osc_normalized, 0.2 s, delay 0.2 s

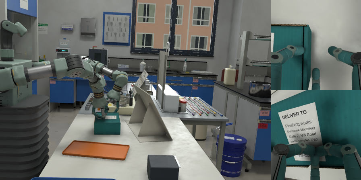R 501 185 920, 12 25 -96, -62 -74 -27, 0, tips 0 -10 132, 5 3 130, -7 2 132. L 519 341 928, -37 -7 -93, -55 82 16, 58, tips 0 37 146, 32 -18 146, -32 -18 147. Base. Camera 638 -1428 1389, 3 98 -17, 100 -3 5

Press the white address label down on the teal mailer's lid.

[0.125, 0.011, 0.004, 0.004, -0.010, -0.002, 1.00, 0.000, 0.000, 0.000, 0.000, 0.000, 0.000, -0.009, 0.002, 0.003, 0.000, 0.000, 0.000, 0.000, 0.000, 0.000, 0.08, 0.000, 0.000, 0.000, 0.006, -0.009, 0.001, 0.000, 0.000, 0.000, 0.000, 0.000, 0.000]
